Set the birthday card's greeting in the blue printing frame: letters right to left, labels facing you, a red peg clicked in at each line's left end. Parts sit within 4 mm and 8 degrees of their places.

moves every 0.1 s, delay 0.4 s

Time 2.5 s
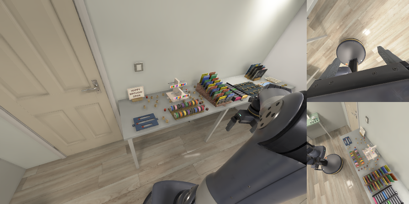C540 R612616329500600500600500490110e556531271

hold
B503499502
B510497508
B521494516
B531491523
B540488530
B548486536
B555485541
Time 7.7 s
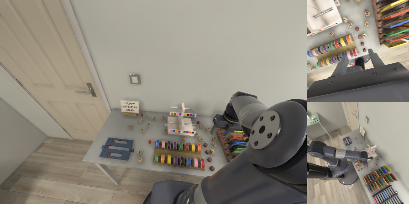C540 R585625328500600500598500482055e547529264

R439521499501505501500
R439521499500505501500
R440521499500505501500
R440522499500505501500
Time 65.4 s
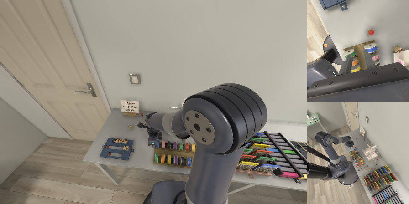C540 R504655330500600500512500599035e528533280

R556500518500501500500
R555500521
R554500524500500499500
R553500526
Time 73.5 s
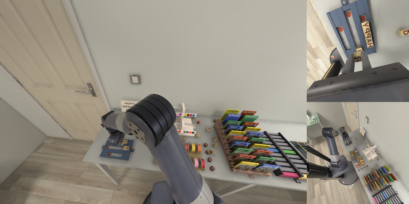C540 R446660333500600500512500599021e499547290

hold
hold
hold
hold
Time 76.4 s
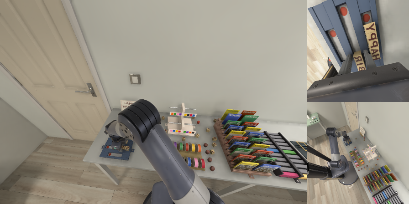C540 R446677333500600500511500599036e491557297

R518465499500500501500
R532472497
R547484497500501502500
R557494497
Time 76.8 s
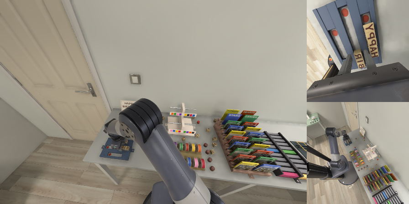C540 R446672333500600500511500599036e493554295

R562499498500501502500
R562500499501501502500
R562499501501501502500
R561499502
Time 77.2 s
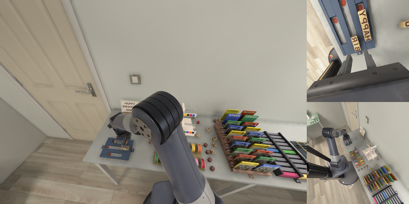C540 R459660333498600500512500599036e505544290

R562500504500500501500
R560500505500501502500
R560499508
R560499509500501501500
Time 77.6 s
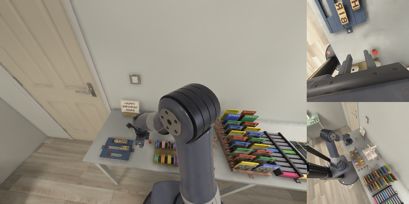C540 R485660333495600501513500599036e520537287

R560500511500501502500
R560500512501501502500
R560500514501500501500
R559499516500500501500
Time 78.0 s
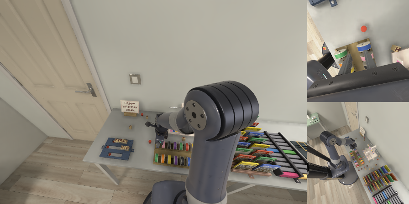C540 R511660336492600501514500599036e532535286

R559500518500501501500
R558500519500501501500
R558500520500501501500
R559500522501501502500
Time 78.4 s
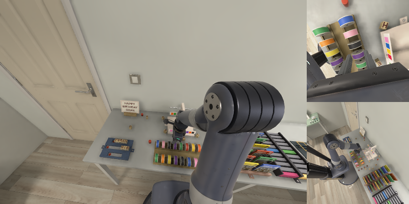C540 R536660341488599502515500599036e542535288

R557500523501501502500
R553501523
R540509518500500500500
R526517511500500501500
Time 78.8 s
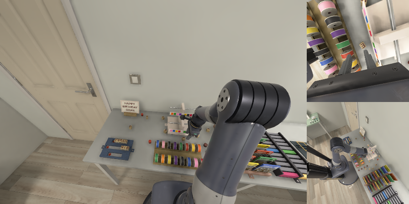C540 R562660349486599502516500599036e554538294

R513517506
R504513502
R499507500
R499502499
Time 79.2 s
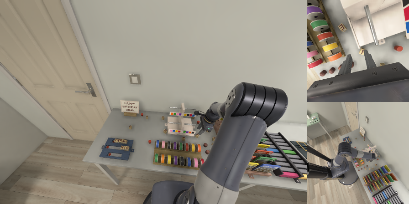C540 R583662358483599503517500599036e565545302

hold
hold
hold
hold
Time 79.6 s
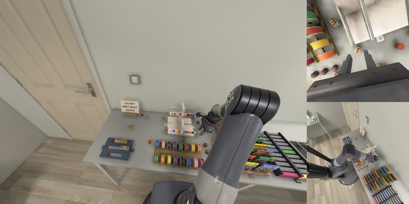C540 R587668359482598503517500598036e569549306

hold
R499499499
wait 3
R500504499500501500505
R499509500
R498515500
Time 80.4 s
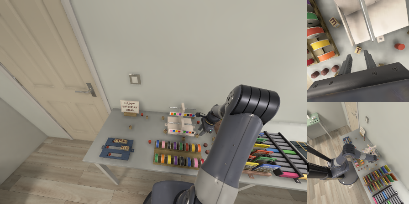C540 R586668359483598503517500598036e569549306

R497517500
R497517500
R497516500
R498511500
R498507499
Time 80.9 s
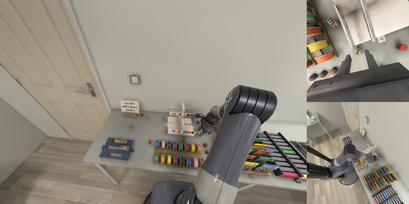C540 R586671359483598503518501598041e570551308

hold
hold
hold
R500499499500501500460
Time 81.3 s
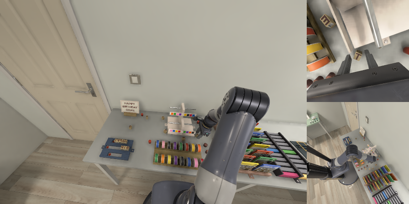C540 R585678360483598503518501598041e571554311

hold
hold
hold
R500500500
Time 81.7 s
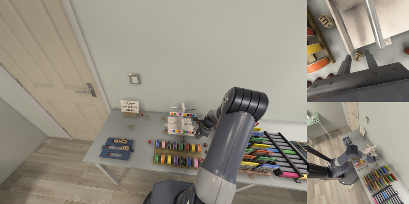C540 R585679360483598503518500598041e571555311

hold
R501499499
R502498497501500499500
R506492494
R511481490501502499500
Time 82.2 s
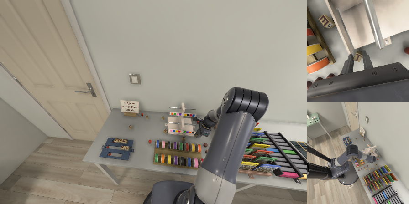C540 R585679360483598503519501598026e571555311

R508470487500505499500
R500461486499506499500
R486461486498506499500
R473465487499505499500
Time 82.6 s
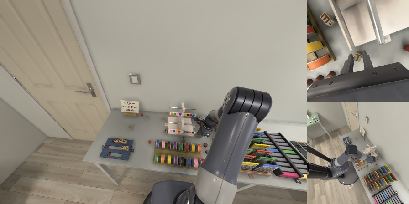C540 R587677358484599504519499598026e571553310

R462470487500504499500
R455475487501504498500
R450480488501503498500
R447484489501503498500
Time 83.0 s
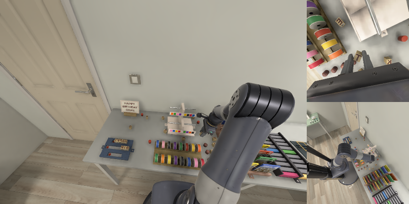C540 R584661352486599504528500596026e566544299

R445487490501504499500
R444490490502504499500
R443494492502504499500
R442497494501506500500
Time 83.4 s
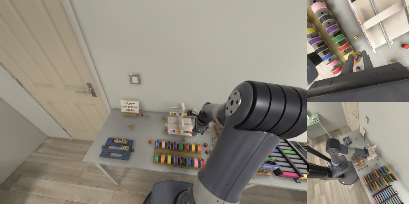C540 R564651347489599506533498594026e553535287

R442502496500507501500
R442506497500508502500
R442509499501509502500
R444510500501510502500
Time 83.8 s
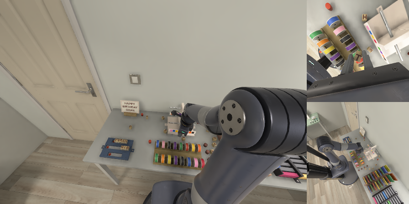C540 R540647343493599509539494592026e543531277

R444511500500510503500
R444511500500510503500
R444510499501511503500
R443508497501511502500
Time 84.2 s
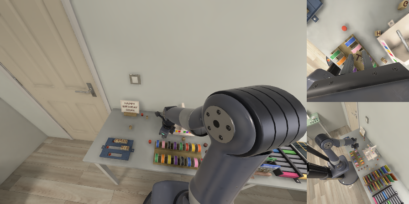C540 R515650342493599511551494586026e536532277

R442507496501510502500
R442508496500509502500
R443510496500508502500
R443512496500508502500
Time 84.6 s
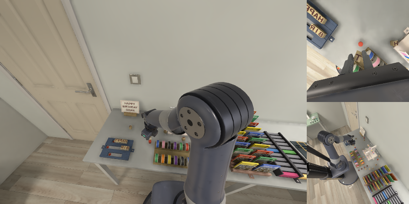C540 R490654341492599513564495577026e527534283

R445513496500508502500
R446516495500508503500
R452517494499507503500
R459517493499507502500
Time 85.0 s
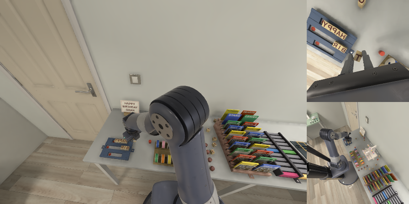C540 R465658339492599514574496568026e513539287

R471514494500506501500
R484509495500504501500
R494504497
hold
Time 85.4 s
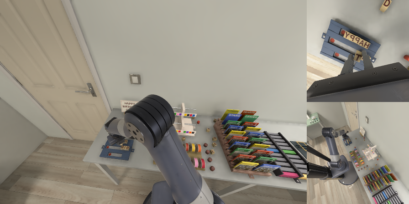C540 R443665336491599514581499558026e499548290

hold
hold
hold
hold
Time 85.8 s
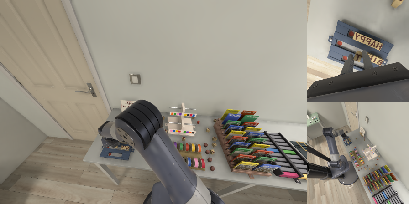C540 R436669334491599515584500554026e492552291

R502499501
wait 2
R501499499
hold
R501500499
R501505499
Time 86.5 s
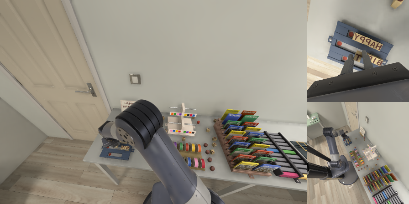C540 R437669335491599515584500554026e492552291

R500510499500501500500
R500512500
R501511500
R501510500
R501509500
